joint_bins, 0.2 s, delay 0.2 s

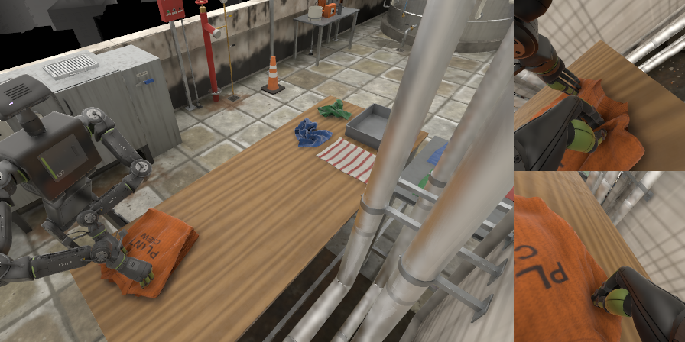R joints 63 43 -83 91 44 -49 44, 558 -176 43, 0 -1 -100, 96 30 0, 0, tips 14 48 124, 22 53 126, 5 49 126, -13 47 122, -28 49 109. L joints 56 -7 -92 88 20 -83 81, 386 -180 41, 0 -1 -100, -96 29 0, 1, tips 16 -43 122, 21 -59 125, 4 -58 125, -13 -56 122, -27 -55 109. Torso joints 460. Base. Camera 1216 -457 1113, -33 65 -68, 91 42 -4

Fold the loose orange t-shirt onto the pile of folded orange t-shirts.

130 129 129 130 129 125 128 0 126 104 136 130 143 133 127 137 130 128 134 128 128 134 128 128 128 128 128 128 128 128 0 128 128 128 128 128 128 128 128 128 128 128 128 128 128 128 128 128 128 128
